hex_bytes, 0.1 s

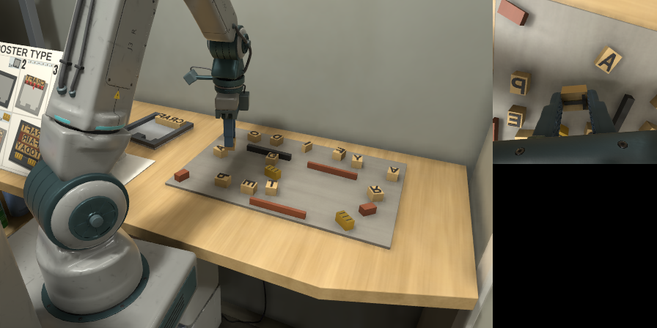R -33 417 828, 1 100 0, 9 0 100, 29. Base. Camera 503, 1 51 86, 100 -2 0

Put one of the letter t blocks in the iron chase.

8ED8CF7FD8007FE871C53800800800
